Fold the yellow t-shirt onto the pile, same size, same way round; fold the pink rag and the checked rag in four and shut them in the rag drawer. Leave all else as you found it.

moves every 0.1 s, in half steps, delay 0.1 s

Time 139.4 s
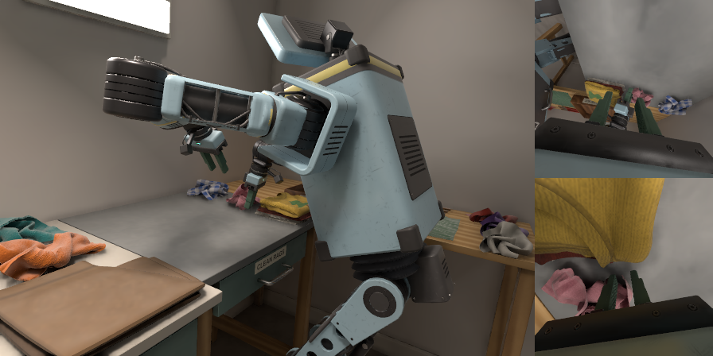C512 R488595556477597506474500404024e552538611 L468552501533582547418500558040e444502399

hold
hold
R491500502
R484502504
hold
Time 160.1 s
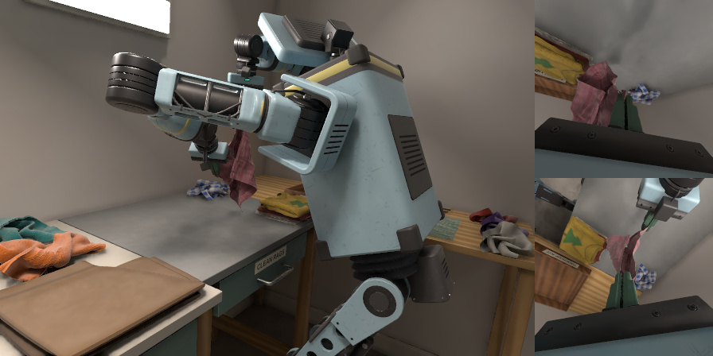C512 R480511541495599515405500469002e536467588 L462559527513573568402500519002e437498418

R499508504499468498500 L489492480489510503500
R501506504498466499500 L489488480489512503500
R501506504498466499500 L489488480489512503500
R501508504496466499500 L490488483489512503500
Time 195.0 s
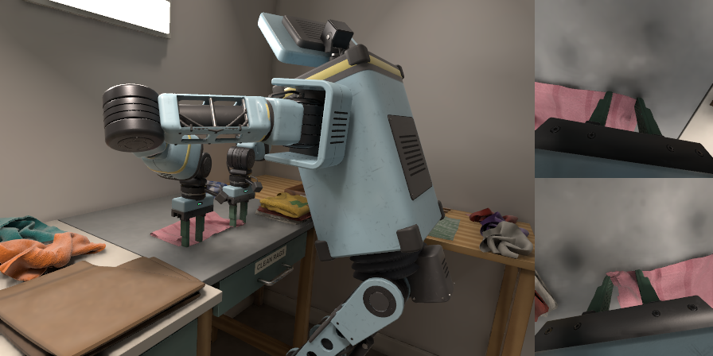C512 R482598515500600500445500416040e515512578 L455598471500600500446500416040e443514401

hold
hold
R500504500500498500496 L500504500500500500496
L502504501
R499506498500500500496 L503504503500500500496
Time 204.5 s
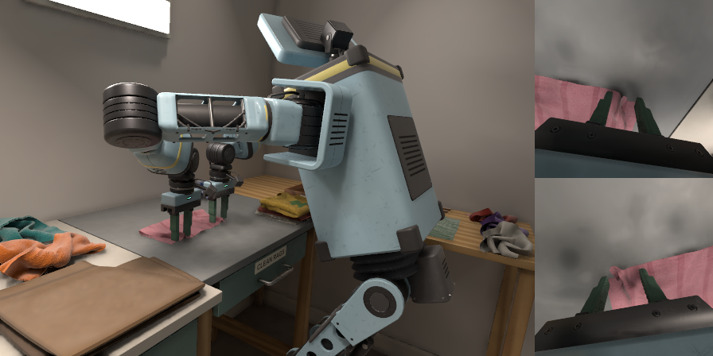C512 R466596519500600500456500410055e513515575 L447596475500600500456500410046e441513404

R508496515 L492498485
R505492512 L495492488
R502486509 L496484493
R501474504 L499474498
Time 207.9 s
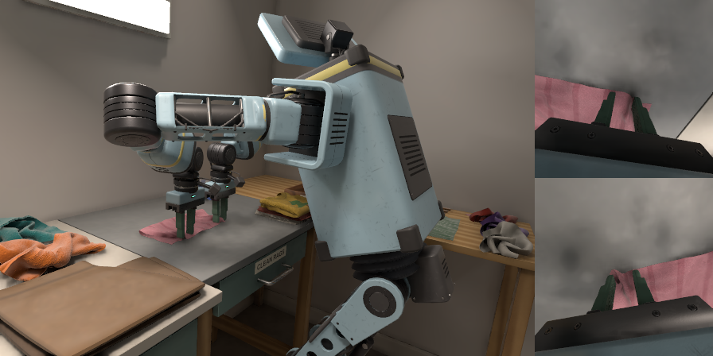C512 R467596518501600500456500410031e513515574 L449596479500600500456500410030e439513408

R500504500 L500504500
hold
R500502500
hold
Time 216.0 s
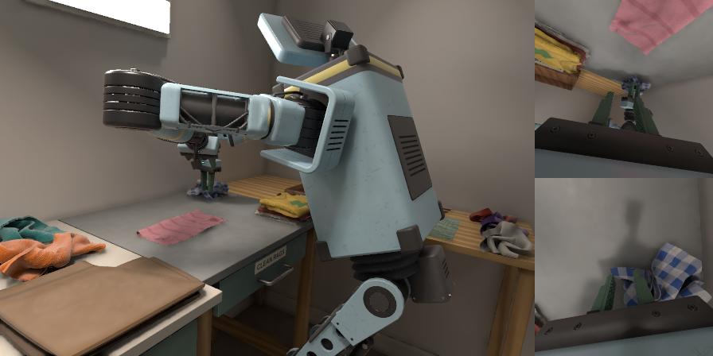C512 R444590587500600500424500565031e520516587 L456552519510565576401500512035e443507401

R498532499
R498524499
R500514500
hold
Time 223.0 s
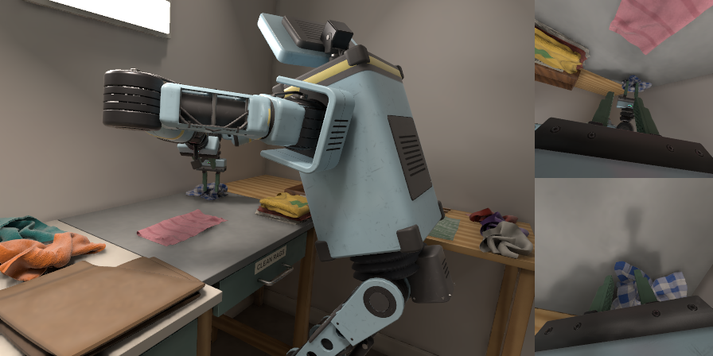C512 R449588584501600500400501504036e523516592 L456552519510565576401500512035e443507401

R502506499498462499500
R502504499500464500500
R502506499500466500500
R502504501500466500500
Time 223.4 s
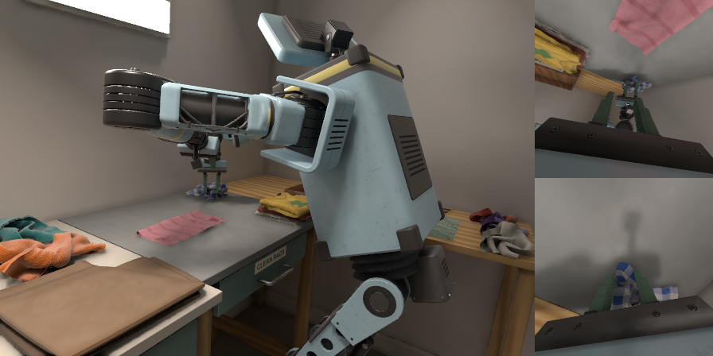C512 R449589584500600500403500477036e524516592 L456552519510565576401500512035e443506401

R502506501500468500500
R502508499500470500500
R502516499500474500500
R502524501499478502500
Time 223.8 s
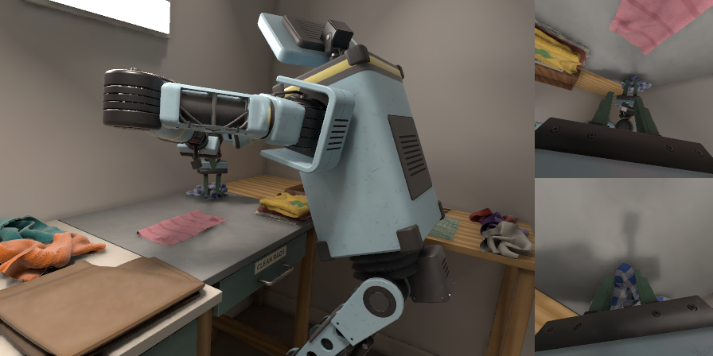C512 R450591583501600500411500455036e524517592 L456552519510565576401500512035e443506401

R502526501499480502500
R502522499500484500500
R501512498
R500504500500498500500
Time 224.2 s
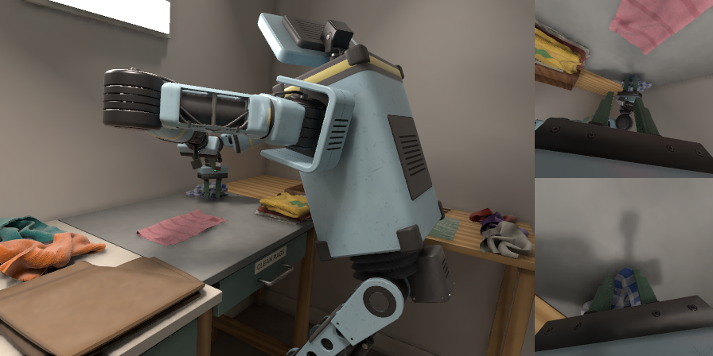C512 R450596583500600500418500443036e524520592 L456552519510565576401500512035e443506401

hold
hold
R500502500
R500504500
R500506500
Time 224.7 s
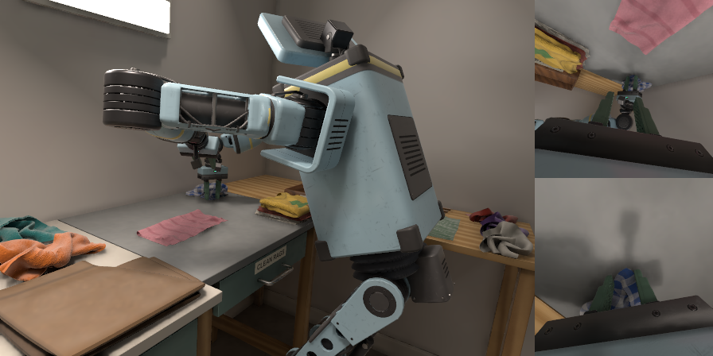C512 R450596583500600500418500443036e524521592 L456552519510565576401500512035e443506401

R500508500
R500508500
R500506500
R500506500
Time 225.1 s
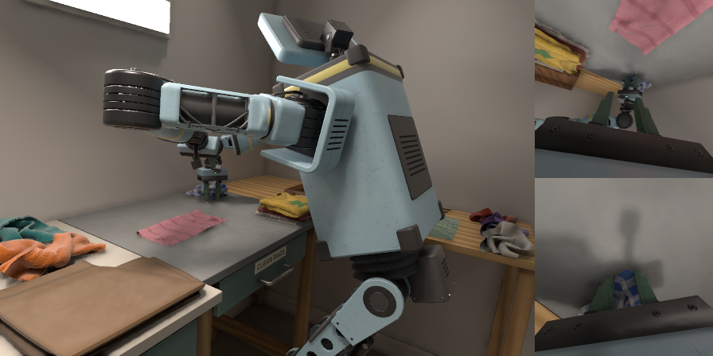C512 R450597584500600500418500443036e524522592 L456552519510565576401500512035e443506401

R500508500
hold
hold
R500506500500500500494
hold
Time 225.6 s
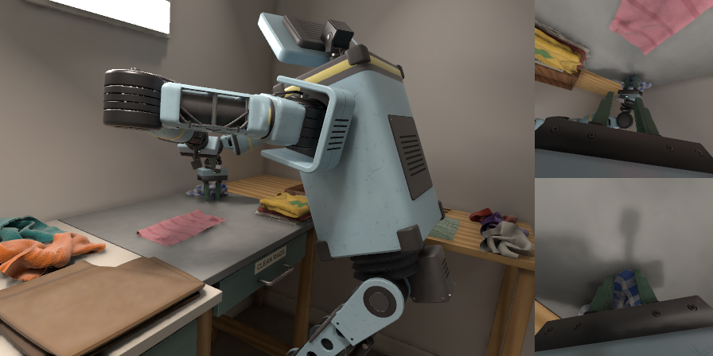C512 R450597583500600500418500443036e524522592 L456552518509565576401500512035e443506401

hold
R501506498498498499494
hold
R501506498498500499494
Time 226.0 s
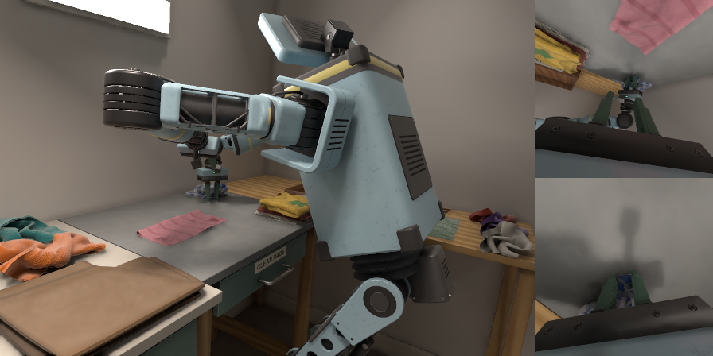C512 R450597584500600500418501443024e524522592 L456552519510565576401500512035e443506401

hold
R501506498499500502494
hold
R500506500498500499496
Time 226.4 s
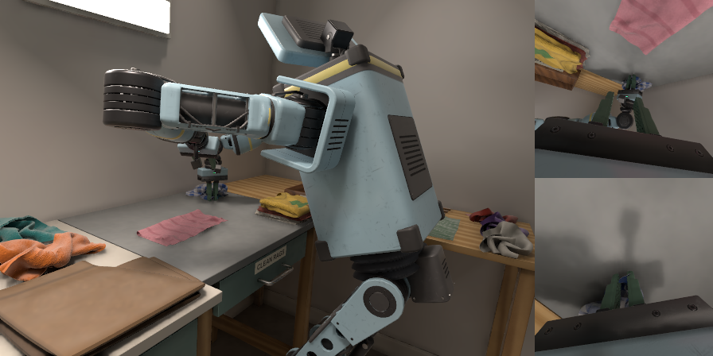C512 R450597584500600500418500443013e524522592 L456552519510565576401500512035e443506401

hold
R499506498498500499497
R499506498500500500500
hold
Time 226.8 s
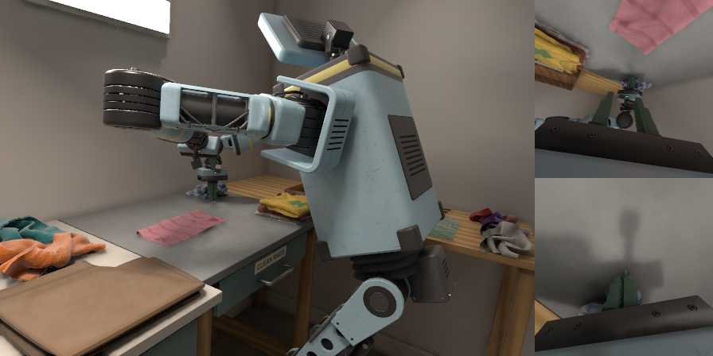C512 R450597584500600500418500443003e524522592 L456552518509565576401500512035e443506401

hold
R500506500498500499497
hold
hold
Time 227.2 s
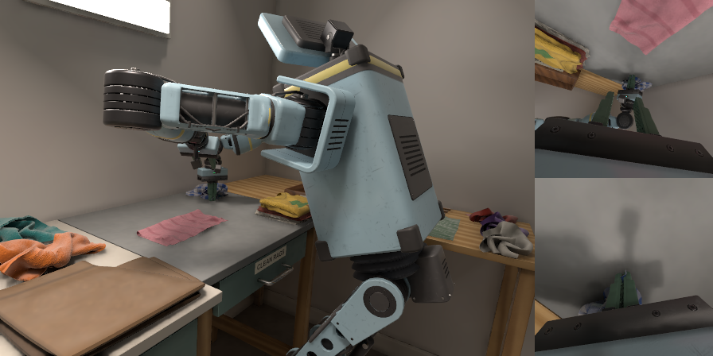C512 R450597584500600500418500443003e524522592 L456552518509565576401500512035e443506401

R501508498500500500504
hold
R500506500
hold
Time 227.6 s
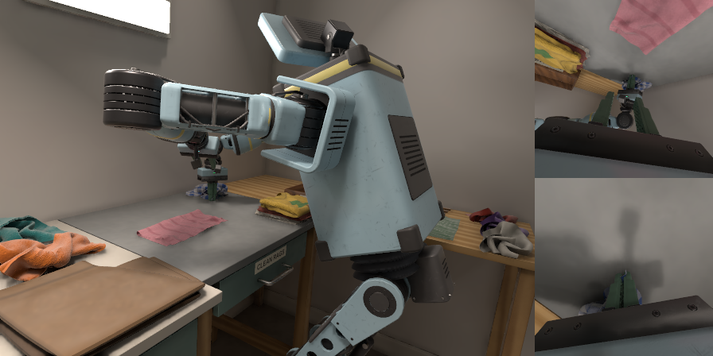C512 R450597584500600500418500443003e524522592 L456552518509565576401500512035e443506401

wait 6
R502496501
R502484501500500500500
R499470502501500502500
R501462504501502502500
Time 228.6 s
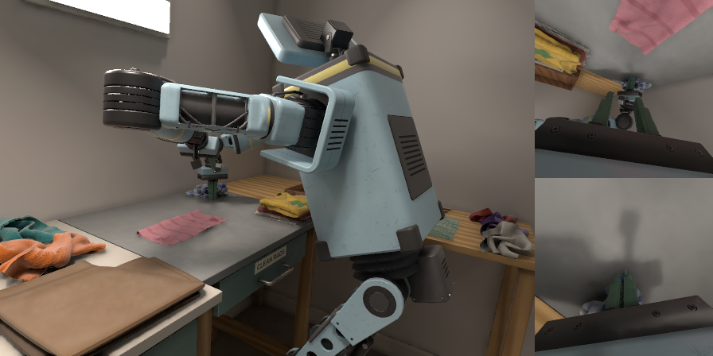C512 R450595584500600500418500443003e524521592 L456552519510565576401500512035e443506401

R503458505502502501500
R501456502502502501500
R501452502504502501500
R501448504
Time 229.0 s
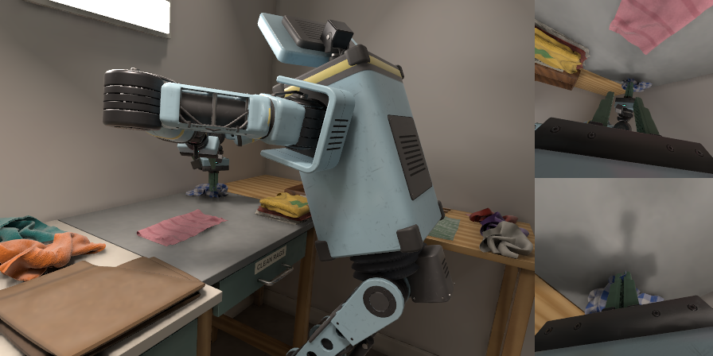C512 R450586584499600502417500444003e526516595 L456552519510565576401500512035e443506401

R503446503501502502500e508462510
R501444502503504503500
R503440503504506501500
R504438501504508501500
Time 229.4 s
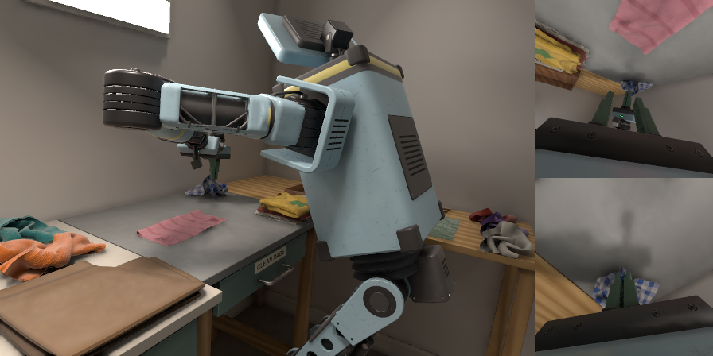C512 R451574585497600505416500446003e528508597 L456552519510565576401500512035e443506401

R507436498505510503500
R512434495506510502500
R514434493506512502500
R514434493506512502500e514452502
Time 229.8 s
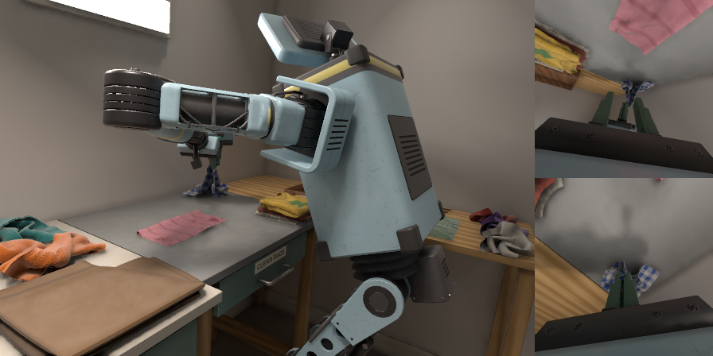C512 R453560584496600509412500452003e530501599 L456552519510565576401500512035e443506401

R517432492506512502500
R520430489503510503500
R520432487503510503500
R520432489506512502500
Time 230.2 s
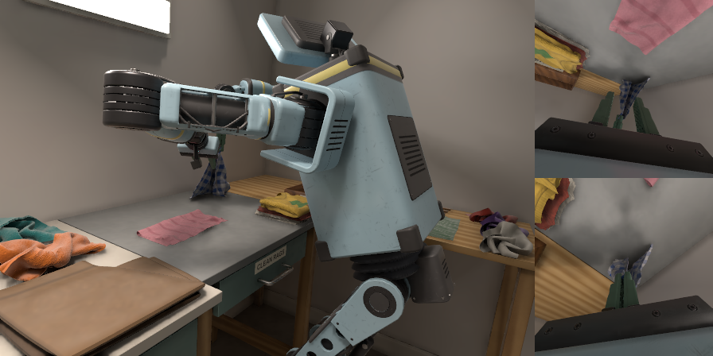C512 R457545582494599512409500460003e533491599 L456552519510565576401500512035e443507401

R518434488506512502500
R516436486504512501500
R518436486504512501500e511456489
R519438484504512499500
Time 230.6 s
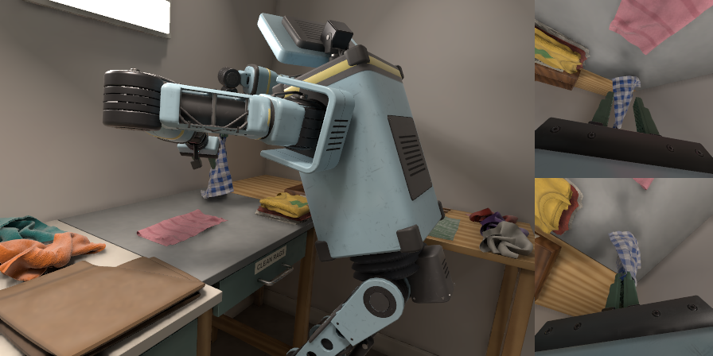C512 R461531580494598517405500468003e536484599 L456552519510565576401500512035e443507401

R519440482504512499500
R517444482502512501500
R517446482502510501500
R518446480502510501500
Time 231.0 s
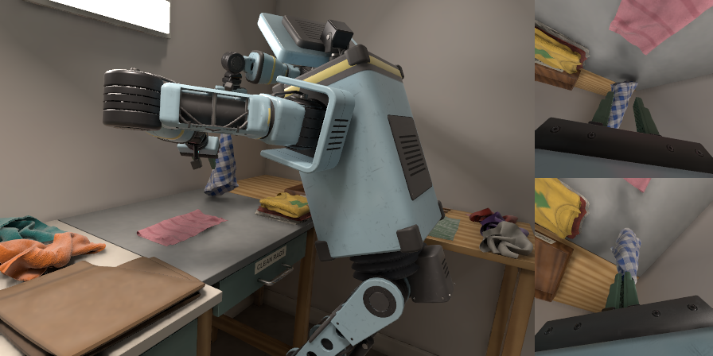C512 R465518576495598519403500477003e538475596 L456552519510565576401500512035e443506401

R518450480502510501500
R515452481502510501500
R515458481502510499500
R515460481502508499500e507472481
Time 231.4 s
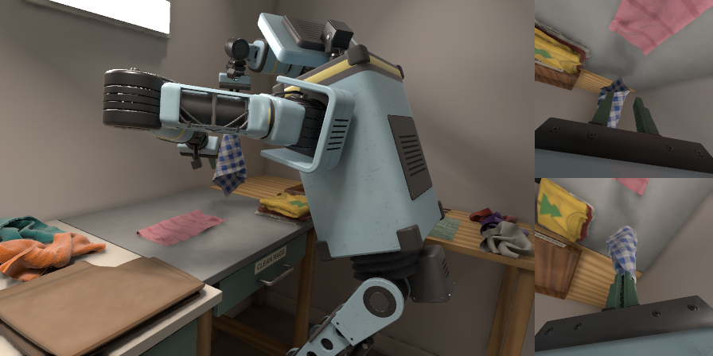C512 R469507572496598521401500484003e539470593 L456552519510565576401500512035e443506401

R515464483502508501500
R514466485502508501500
R512472487502506501500
R509478490502504501500
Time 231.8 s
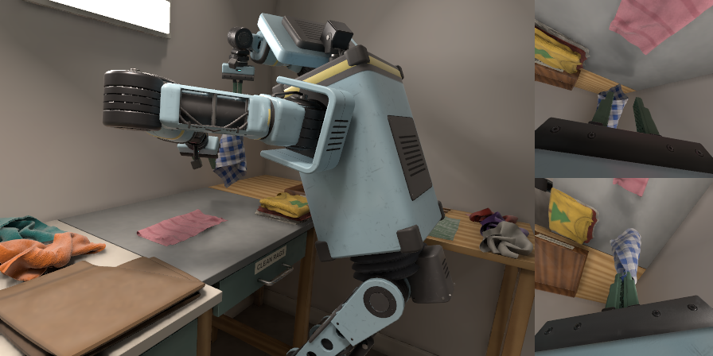C512 R472500568498597523401500489003e541465590 L456552519509565576401500512035e443507401

R504488493
R501494496
hold
hold
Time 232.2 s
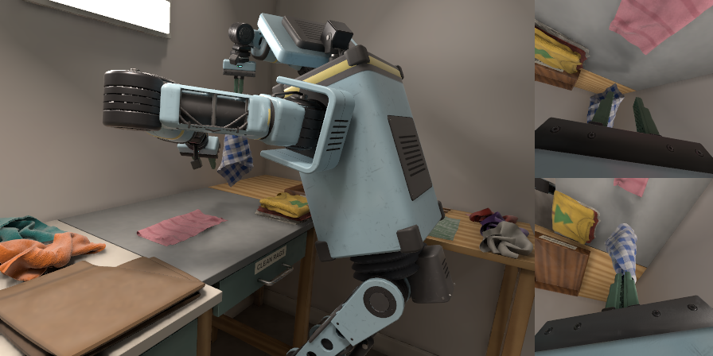C512 R473497567498597524400500491003e541463589 L456552519510565576401500512035e443507401

hold
hold
hold
hold
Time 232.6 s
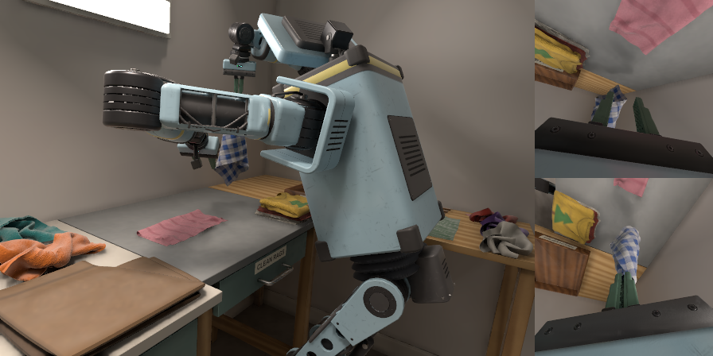C512 R473497567498597524400500491003e541463589 L456552519510565576401500512035e443507401

hold
hold
hold
hold
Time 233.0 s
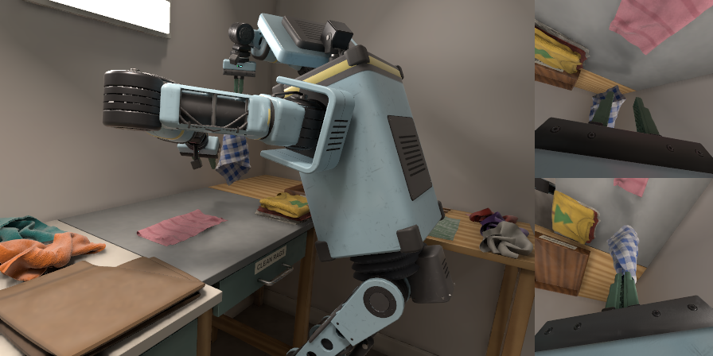C512 R473497567498597524400500491003e541463589 L456552519510565576401500512035e443507401

hold
hold
hold
hold
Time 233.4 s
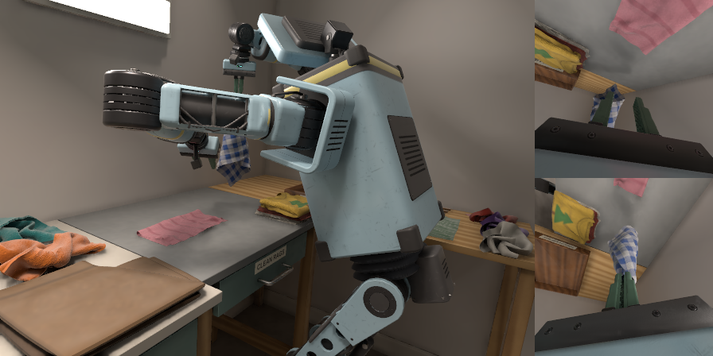C512 R473497567498597524400500491003e541463589 L456552519510565576401500512035e443507401

hold
hold
hold
hold
